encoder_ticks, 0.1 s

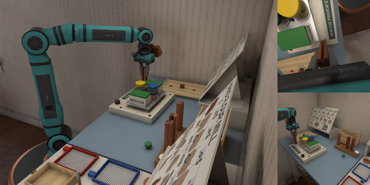R joints -21 -6 102 0 84 -45, 564 191 136, 0 0 -100, -92 40 0, 26. Base. Camera 674 -1053 616, -10 89 -44, 99 11 -2
1812,1983,3207,2049,3000,1531,26,0,0,2048

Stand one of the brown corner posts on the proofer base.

1810,1983,3214,2046,2994,1532,0,0,0,2048
